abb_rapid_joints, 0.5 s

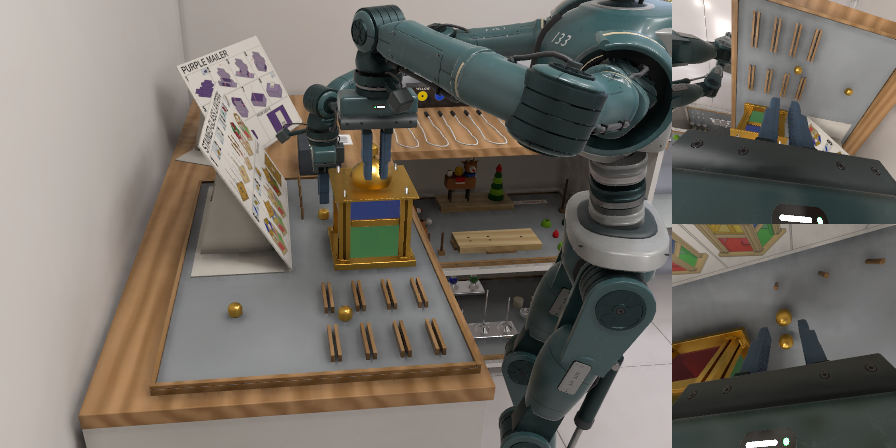R joints 84 3 -104 52 -86 75 -150, 562 -16 73, 0 0 -100, 34 -94 0, 36. L joints 125 71 -111 116 -75 96 -27, 380 326 286, 0 0 -100, 94 34 0, 13. Torso joints 487. Base. Camera 206 1215 665, 23 -86 -46, -97 -25 -1
T_ROB_R: MoveAbsJ [84.2,2.6,-104.0,52.1,-86.0,75.3,-150.5], vmax, fine, tool0;
T_ROB_R: g_MoveTo 36.2;
T_ROB_L: MoveAbsJ [125.4,71.0,-111.3,115.7,-74.8,96.5,-26.7], vmax, fine, tool0;
T_ROB_L: g_MoveTo 12.8;
Set_torso [487.3];
Set_base [0.0,0.0,0.0];

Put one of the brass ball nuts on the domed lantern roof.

T_ROB_R: MoveAbsJ [83.2,2.3,-104.3,51.1,-86.4,74.5,-150.8], vmax, fine, tool0;
